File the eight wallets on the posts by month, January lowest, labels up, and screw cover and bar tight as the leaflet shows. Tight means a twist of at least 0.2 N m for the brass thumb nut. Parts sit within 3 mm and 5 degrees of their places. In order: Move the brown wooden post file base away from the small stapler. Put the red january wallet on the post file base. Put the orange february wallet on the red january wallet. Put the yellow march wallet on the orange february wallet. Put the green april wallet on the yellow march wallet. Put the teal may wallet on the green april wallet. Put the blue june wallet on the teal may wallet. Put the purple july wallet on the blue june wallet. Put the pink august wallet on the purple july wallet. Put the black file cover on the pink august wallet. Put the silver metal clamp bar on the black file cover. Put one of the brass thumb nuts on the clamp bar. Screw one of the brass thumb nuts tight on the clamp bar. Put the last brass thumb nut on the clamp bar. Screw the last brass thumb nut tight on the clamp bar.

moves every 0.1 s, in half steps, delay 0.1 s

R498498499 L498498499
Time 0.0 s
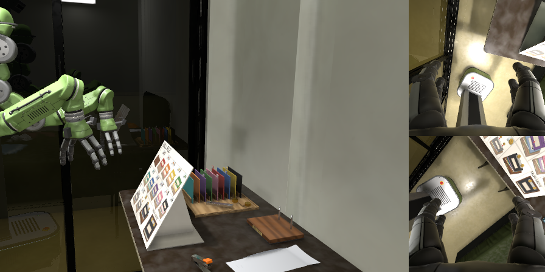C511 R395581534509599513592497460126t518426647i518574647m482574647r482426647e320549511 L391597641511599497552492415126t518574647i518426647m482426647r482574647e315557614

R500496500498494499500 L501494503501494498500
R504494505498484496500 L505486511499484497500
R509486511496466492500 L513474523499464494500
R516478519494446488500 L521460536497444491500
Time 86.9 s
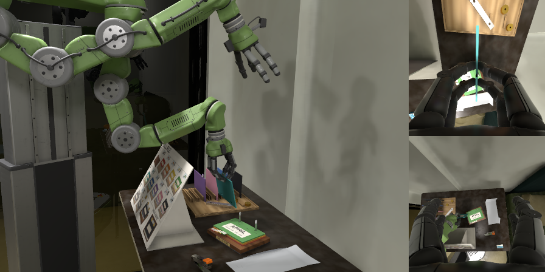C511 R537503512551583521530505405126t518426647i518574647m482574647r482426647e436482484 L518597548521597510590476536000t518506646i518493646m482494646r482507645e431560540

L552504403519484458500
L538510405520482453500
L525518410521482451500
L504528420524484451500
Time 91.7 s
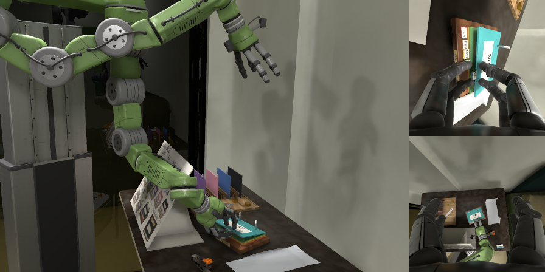C511 R537503512551583521530505405126t518426647i518574647m482574647r482426647e436482484 L518628512555571544556430544013t518511645i518482648m482488646r482511645e433563539

L514434500486506520500t500501501i500505499m500499501r500501501
L539422517488508518500t500502501
L550424544486510520500r500502501
L550434568487514523500m500499500
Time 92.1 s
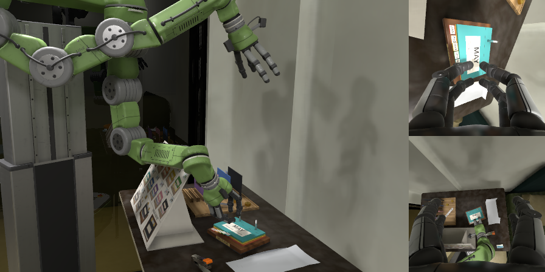C511 R537503512551583521530505405126t518426647i518574647m482574647r482426647e436482484 L522614513546583533567444548010t518512646i518486647m482487647r482512646e432562540

L539450595485518529500
L526462615485520533500t500501500
L516470625483520535500
L512474627485520533500t500499500i500501500m500501500r500499500
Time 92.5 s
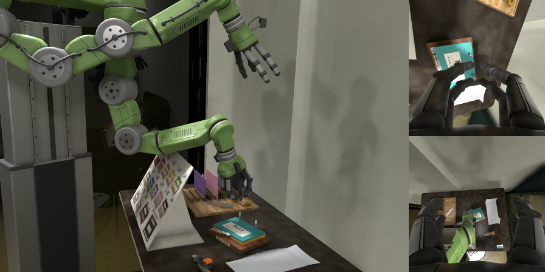C511 R537503512551583521530505405126t518426647i518574647m482574647r482426647e436482484 L529605534529594516584467543010t518513646i518487647m482486647r482513646e436561539

L505480630487516530500t500496499i500506498m500506498r500494498e568490518
L498488630491512523500t500499500i500501500m500501500r500499500e560490526
L491496630496506517500e545490531
L484500630498504511500e534488535
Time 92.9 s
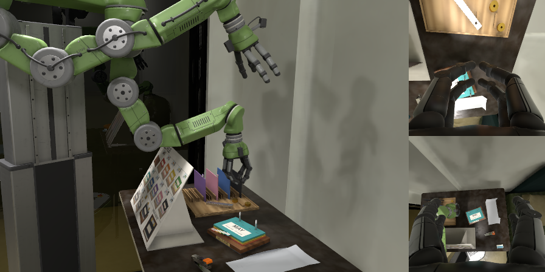C511 R538503512551583521530505405126t518426647i518574647m482574647r482426647e436482484 L530602562512599504593488536006t518511646i518490646m482489646r482510646e448559543

L479502629499504509500e530488538
L479502629502504508500i500499500e533486544
L480504627502502508500e536484549
L480504627502502508500e536480557
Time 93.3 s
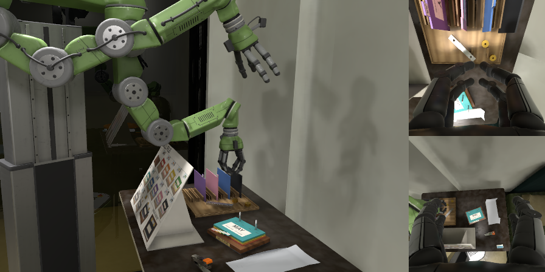C511 R537503512551583521530505405126t518426647i518574647m482574647r482426647e436482484 L526603589506600501594494533008t518512646i518488647m482488646r482512646e455556551

L483506624500502507500e537474562
L483508617500502507500e535472563
L484516594501502506500e527476553
L487522564502502504500e520482538
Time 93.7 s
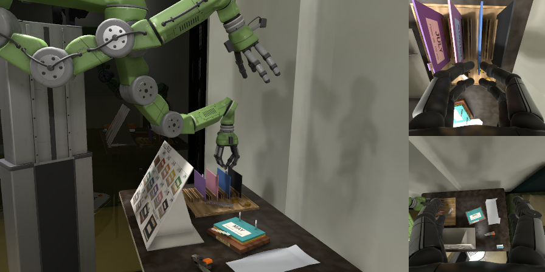C511 R538503512551583521530505405126t518426647i518574647m482574647r482426647e436482484 L523605615501600499595499532008t518512646i518488647m482488646r482512646e462551565

L492522533e512490521
L496520509e507498507
Le504500501
L498502499
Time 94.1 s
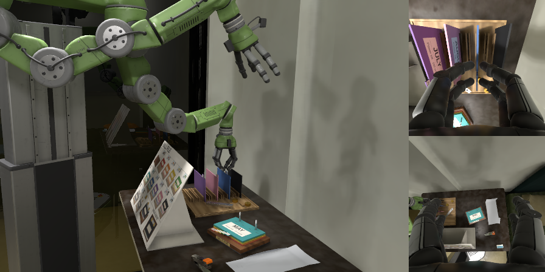C511 R537503512551583521530505405126t518426647i518574647m482574647r482426647e436482484 L522609621500600500595500531008t518512646i518488647m482488646r482512646e465549570

hold
hold
L496508502
L495518504
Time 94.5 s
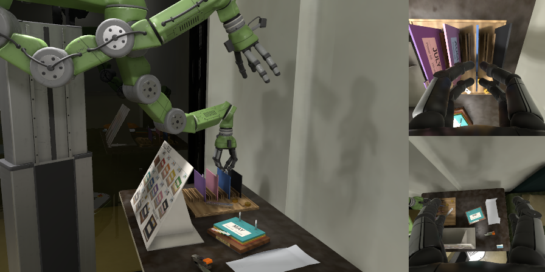C511 R537503512551583521530505405126t518426647i518574647m482574647r482426647e436482484 L522610621500600500595500531008t518512646i518488647m482488646r482512646e465549569

L495524504500498500500
L496522502t500498500i500503500m500502500r500498500
L497516501t500496500i500505500m500505500r500496500
L497508498t500496500i500505500r500495500
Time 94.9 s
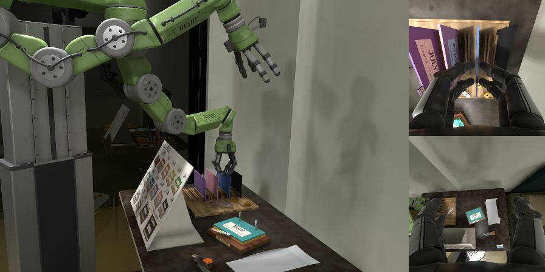C511 R537503512551583521530505405126t518426647i518574647m482574647r482426647e436482484 L522615622500600500595500532006t518511646i518489647m482489647r482511646e465549570

Lt500496500i500505500m500505500r500495500
Lt500499500i500502500m500501500r500499500
L497500501t500491496i500515493m500515493r500486493
Lt500481489i500528482m500528483r500473483
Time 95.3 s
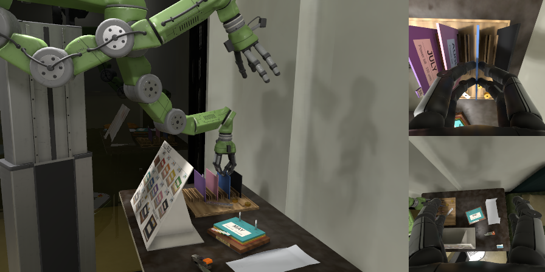C511 R537503512551583521530505405126t518426647i518574647m482574647r482426647e436482484 L522615622500600500595500532001t518509647i518492647m482492647r482509647e465549570

L497498501t500475484i500536474m500535475r500464475
L498490499t500476485i500534476m500534476r500466476
L500480493r500466477
L505468479m500533477
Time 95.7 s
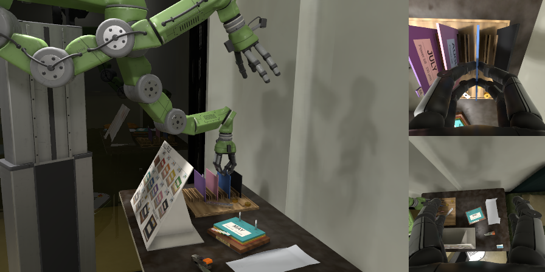C511 R538503512551583521530505405126t518426647i518574647m482574647r482426647e436482484 L522615622500600500595500532000t518507645i518494646m482494645r482507645e465549570

L510460461
L518458435501500498500
L522462411501500496500
L525468393502500489500
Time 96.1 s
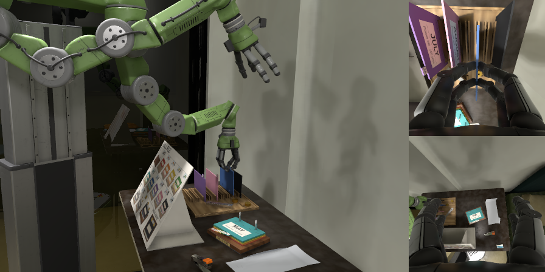C511 R537503512551583521530505405126t518426647i518574647m482574647r482426647e436482484 L525607611501600501595499532000t518507645i518494646m482494645r482507645e464550565

L524474381504500483500
L518478374506500480500
L516478375506498480500
L514478374504498483500
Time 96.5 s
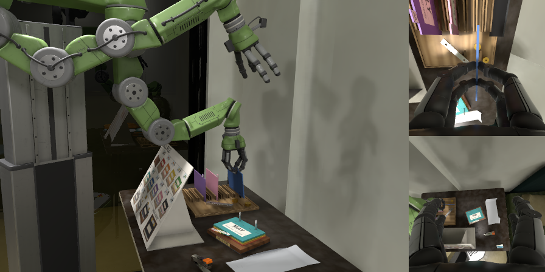C511 R538503512551584521530505405126t518426647i518574647m482574647r482426647e436482484 L531601586513599506594486532000t518507645i518494646m482494645r482507645e456555552

L512480373502498487500
L512482373502496487500
L511484374503494485500
L507490376506492480500
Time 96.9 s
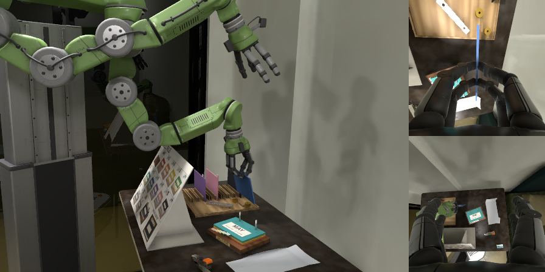C511 R537503512551584521530505405126t518426647i518574647m482574647r482426647e436482484 L534597559523597510591475534000t518507645i518494646m482494645r482507645e447558543

L502498380511488474500
L498504382514484466500
L492510388518482459500
L485518398522482454500
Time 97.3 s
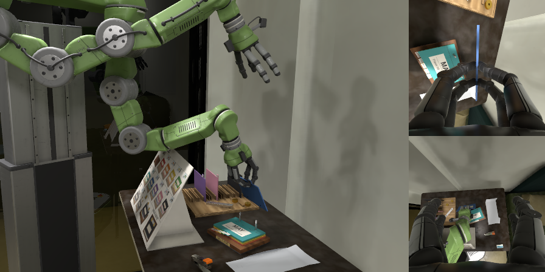C511 R537503512551583521530505405126t518426647i518574647m482574647r482426647e436482484 L536597531544586526577449539000t518507645i518494646m482494645r482507645e437561539

L477526409524482454500
L466534426526484455500
L457540439527488453500
L450544453529492454500
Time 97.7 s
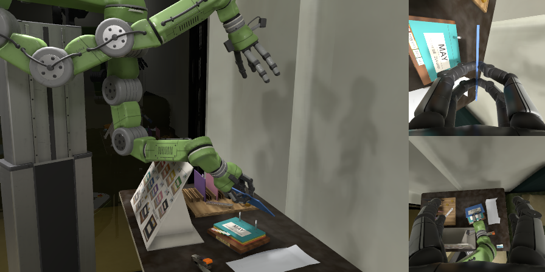C511 R537503512551583521530505405126t518426647i518574647m482574647r482426647e436482484 L531603517562564545554423535000t518507645i518494646m482494645r482507645e434562539

L445548467529492454500
L446548480528496456500
L451546490526500462500
L461544497520502470500
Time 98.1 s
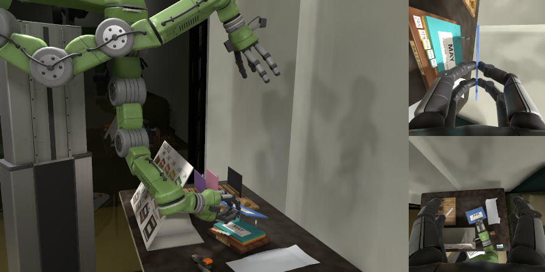C511 R537503512551583521530505405126t518426647i518574647m482574647r482426647e436482484 L520612510576529558523404517000t518507645i518494646m482494645r482507645e435563535

L473538504514502480500
L485528504507502490500
L493518503
hold
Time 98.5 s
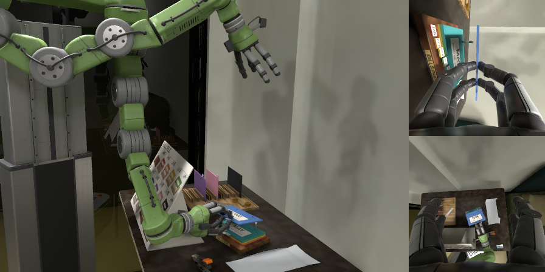C511 R537503512551583521530505405126t518426647i518574647m482574647r482426647e436482484 L516620511580513559510401508000t518507645i518494646m482494645r482507645e439562527

hold
L497498501
hold
hold
L504500505
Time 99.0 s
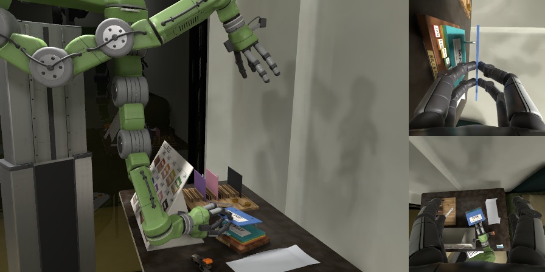C511 R537503512551583521530505405126t518426647i518574647m482574647r482426647e436482484 L516620511579514559511401508000t518507645i518494646m482494645r482507645e439562527

L509500508
L514502512500498500500
L517502514
L512504511
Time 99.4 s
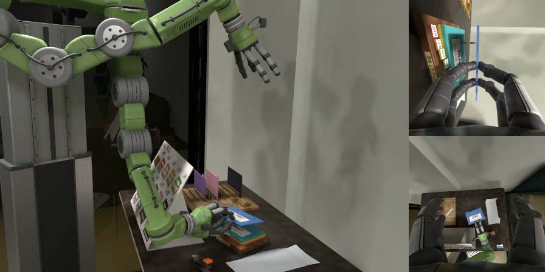C511 R537503512551583521530505405126t518426647i518574647m482574647r482426647e436482484 L518620512579514560511401508000t518507645i518494646m482494645r482507645e439562527

L504506505
L497510501
L497514501498500503500
L500514500492500512500
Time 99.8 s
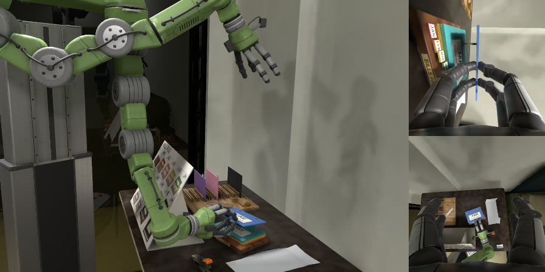C511 R537503512551583521530505405126t518426647i518574647m482574647r482426647e436482484 L520622514579514560511401508000t518507645i518494646m482494645r482507645e441562525

L501512503489500516500t500482490i500527484m500526485r500474485
L499508502491500513500t500494497i500510496m500510496r500490496
L499504502t500501500i500499500m500499500r500501500
L497502501499500502500t500501500i500499500
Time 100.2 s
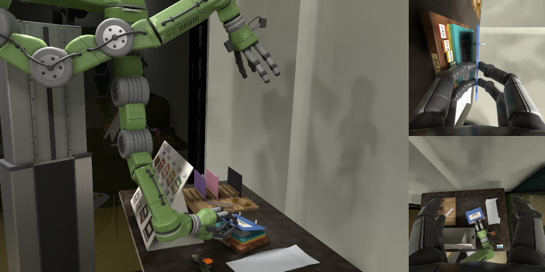C511 R537503512551583521530505405126t518426647i518574647m482574647r482426647e436482484 L520626514577525559520403515000t518507646i518493646m482493646r482507646e439562528

L497502501499500502500t500501500i500498500m500499500r500501500
Lt500502499m500499499r500501499
Lt500502499i500498499m500498499r500502499
hold
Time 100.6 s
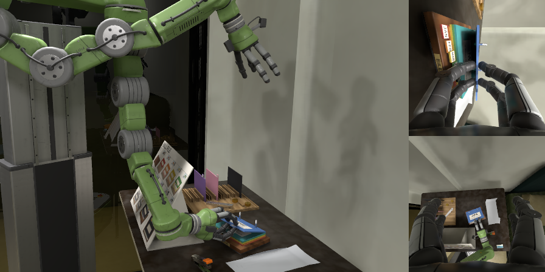C511 R537503512551583521530505405126t518426647i518574647m482574647r482426647e436482484 L520626514577526559521404515003t518510646i518491647m482491646r482509646e439562529

hold
hold
L500498500495500504500t500499500
L500498500489500512500
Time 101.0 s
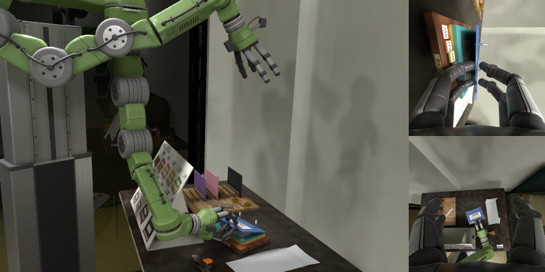C511 R537503512551583521530505405126t518426647i518574647m482574647r482426647e436482484 L520626514577526559521404515006t518511645i518489646m482489645r482511645e439562529

L501500503482500522500
L501500506477498530500
L501500503472498537500
L497500498472498537500
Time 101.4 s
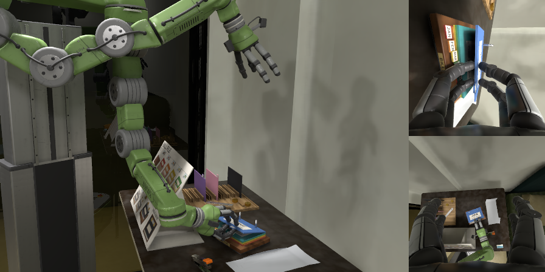C511 R537503512551583521530505405126t518426647i518574647m482574647r482426647e436482484 L521627515571545555535410527005t518510645i518489646m482489645r482511645e436563535

L487498491476500532500
L479492485480500525500
L476476481484500520500
L484458484485502519500m500501500
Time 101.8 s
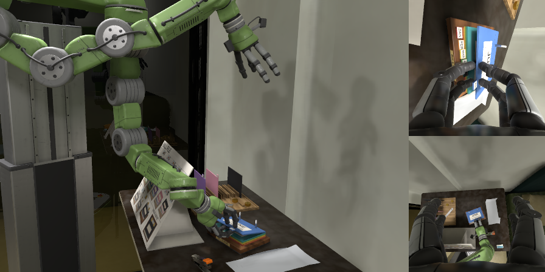C511 R537503512551583521530505405126t518426647i518574647m482574647r482426647e436482484 L518628513557569545555428542005t518510645i518489646m482489645r482511645e433563539

L510440500485504519500
L536426518488506518500t500501501i500498501m500499501r500501501
L547426542488510521500t500502501m500498501r500502501
L544436567487514523500t500503501
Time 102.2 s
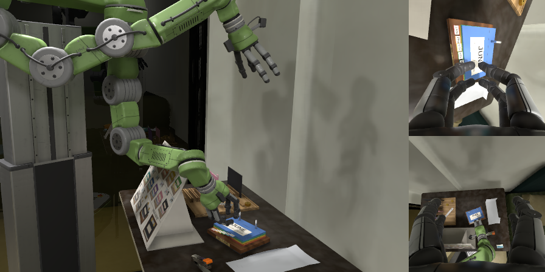C511 R537503512551583521530505405126t518426647i518574647m482574647r482426647e436482484 L520616512547581535566441548006t518510645i518489646m482489646r482511645e432562540

L528450594485518529500m500498501
L511462614483520535500i500499500
L500468624482522536500m500499500
L492474625483520535500i500501500m500501500
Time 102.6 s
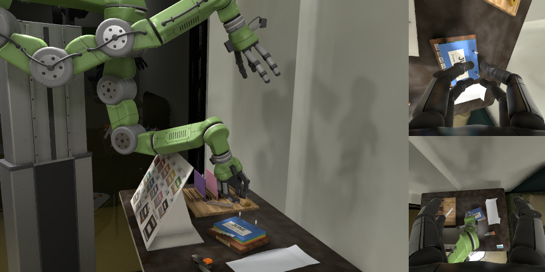C511 R537503512551583521530505405126t518426647i518574647m482574647r482426647e436482484 L526606531532593519582463544010t518513646i518487646m482487647r482513646e433561540

L479482622487516530500t500497499i500506498m500506498r500496499
L468490621491510523500t500499500i500501500m500501500r500499500
L456496618497506515500t500497500i500504499m500504499r500496499
L446502618499504512500t500501501i500498501m500498501r500501501
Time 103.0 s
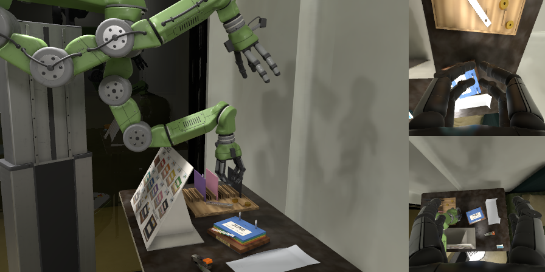C511 R538503512551583521530505405126t518426647i518574647m482574647r482426647e436482484 L523602556513599504592486536006t518512646i518490646m482490646r482511646e440558541

L440504616499502509500
L440504616499502509500
L441504615502502508500
L442506613502502508500m500499500
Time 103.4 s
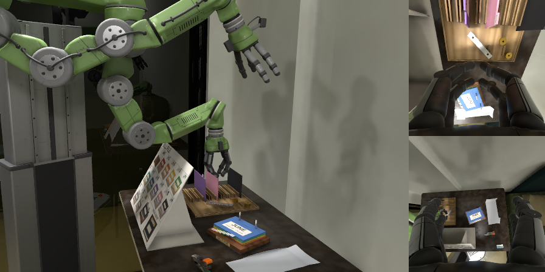C511 R537503512551583521530505405126t518426647i518574647m482574647r482426647e436482484 L511602581507600501594493534008t518512647i518489646m482489647r482512647e440557545

L443508611500502510500
L448510605500502510500
L458518583
L469524556501500506500
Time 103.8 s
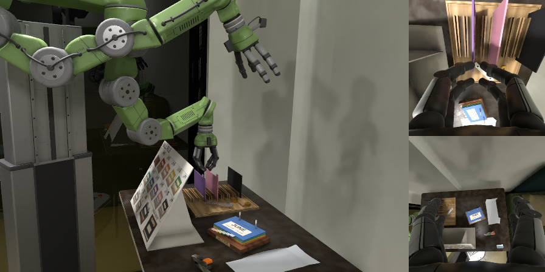C511 R537503512551583521530505405126t518426647i518574647m482574647r482426647e436482484 L500604605502600499595498533008t518512647i518488646m482488647r482512647e444555552

L481524531
L492518512
L496510499
hold
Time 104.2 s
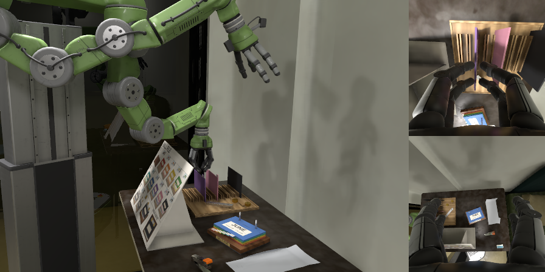C511 R537503512551583521530505405126t518426647i518574647m482574647r482426647e436482484 L496608613500600499595500533008t518512647i518488646m482488647r482512647e445555555

hold
hold
L493500495
L491498489
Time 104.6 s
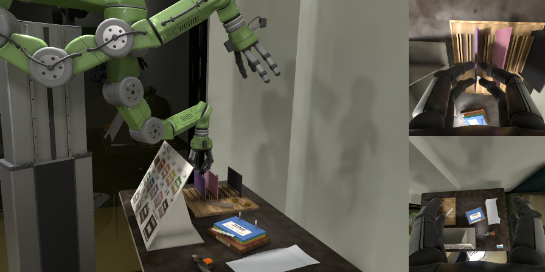C511 R537503512551583521530505405126t518426647i518574647m482574647r482426647e436482484 L495609613500600500595500533008t518512647i518488646m482488647r482512647e445555555

L484498477
L477498467500502500500
L469500457
L465500449
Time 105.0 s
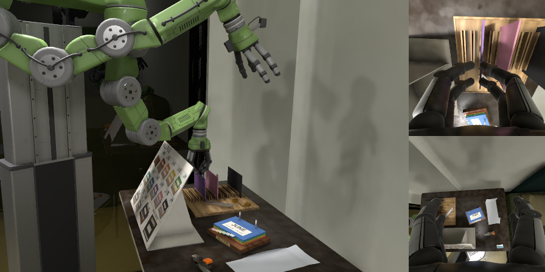C511 R537503512551583521530505405126t518426647i518574647m482574647r482426647e436482484 L493609608500600500595500532008t518512647i518488646m482488647r482515648e442556551

L464502451r500491497
L468502459r500487496
L477502470r500486495
L485502480r500485495
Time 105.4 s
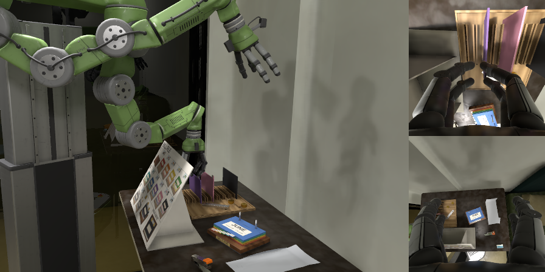C511 R537503512551583521530505405126t518426647i518574647m482574647r482426647e436482484 L487608599500600500595500532008t518512647i518488646m482488647r482521649e435557543

Lr500486495
Lr500486495
Lr500486495
Lr500486495
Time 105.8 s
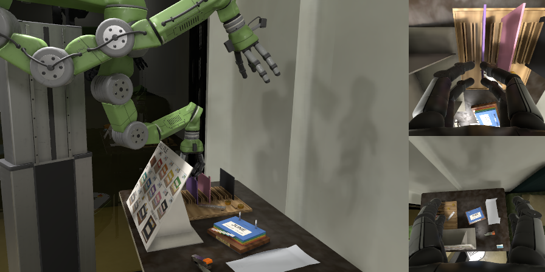C511 R538503512551583521530505405126t518426647i518574647m482574647r482426647e436482484 L485609597500600500595500532008t518512647i518488646m482488647r482516647e433557541

Lr500486495
Lr500486494
Lr500486494
hold
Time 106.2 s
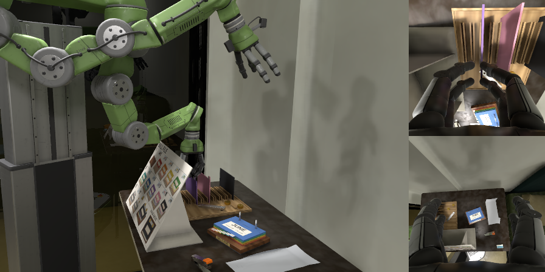C511 R538503512551583521530505405126t518426647i518574647m482574647r482426647e436482484 L486609597500600500595500532008t518512647i518488646m482488647r482513647e433557541

Lr500498500
Lr500508504
Lr500509504
Lr500507503
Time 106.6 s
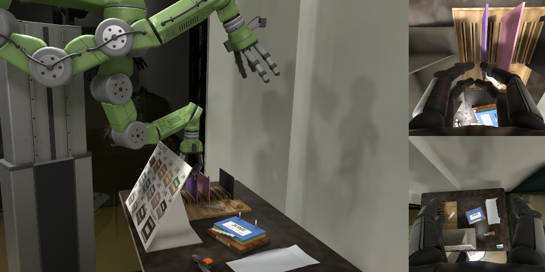C511 R537503512551583521530505405126t518426647i518574647m482574647r482426647e436482484 L485609597499600500595501532008t518512647i518488646m482488647r482507645e433557541

Lr500504501
hold
hold
hold
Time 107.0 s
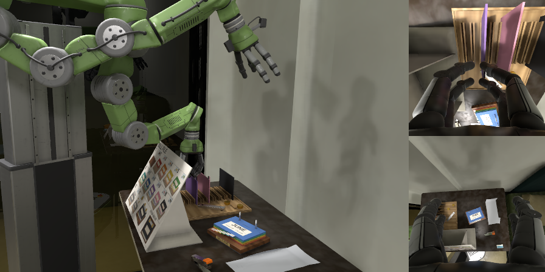C511 R537503512551583521530505405126t518426647i518574647m482574647r482426647e436482484 L485609597499600500595501532008t518512647i518488646m482488647r482512647e433557541

L501498503
L504500508500498500500
L506500512
L508500513501498498500
L508498513501496498500
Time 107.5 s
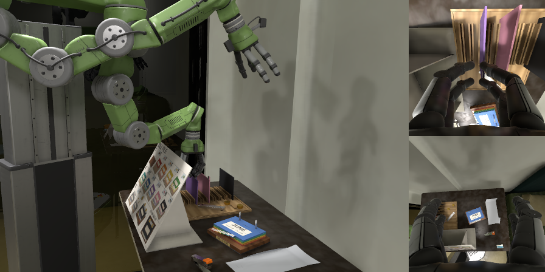C511 R537503512551583521530505405126t518426647i518574647m482574647r482426647e436482484 L486609598499600500595501533008t518512647i518488646m482488647r482512646e434557543

L505500511
L501500506r500502501
hold
hold
